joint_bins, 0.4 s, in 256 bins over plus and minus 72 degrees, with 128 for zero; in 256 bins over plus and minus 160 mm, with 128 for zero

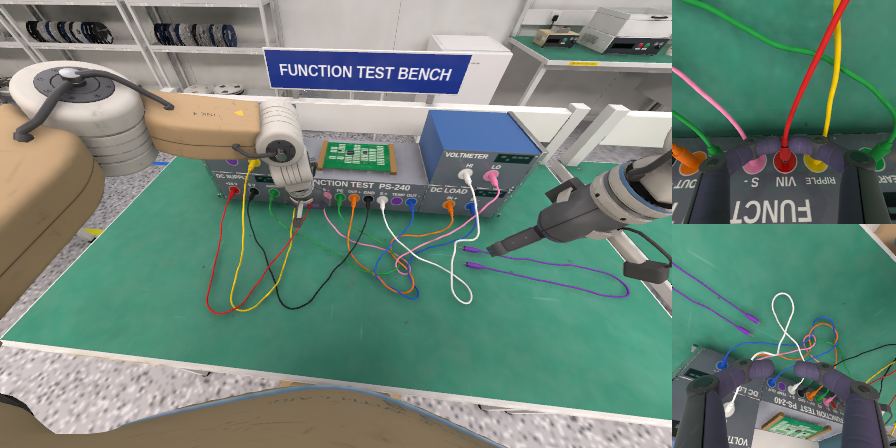R joints 122 50 -88 137 -84 17 62, 338 -248 1042, 26 14 -96, -48 88 0, 19, tips 0 -18 130, 0 17 130. L joints 100 8 -110 81 -65 -15 74, 532 122 897, 45 1 -89, -2 100 0, 6, tips 0 12 130, 0 -11 131. Torso joints 484. Base. Camera 100 6 1349, 64 7 -77, 10 -99 0

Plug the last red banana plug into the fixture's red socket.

128 128 128 127 128 128 127 38 128 128 128 128 128 128 127 126 127 121 130 130 123 0 128 125 126 128 131 126 128 128 128 128
